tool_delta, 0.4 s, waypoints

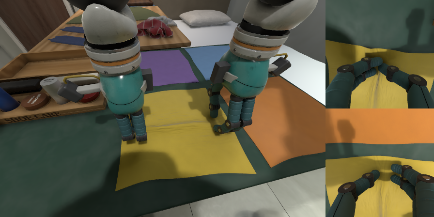R 125 223 180, 0 100 0, 21 0 -98, 20, tips 0 -8 147, 12 29 147, -12 28 147. L -58 227 148, -1 100 0, -22 0 98, 0, tips 0 6 139, 12 -3 141, -12 -13 143. Base. Head -12 48. Camera 1041, 0 74 67, 100 0 0

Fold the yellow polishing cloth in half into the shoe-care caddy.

R501501503500500500480t500522487i500481495m500480494 L500500500500500500505t500507507i500498505m500501503 B500500500
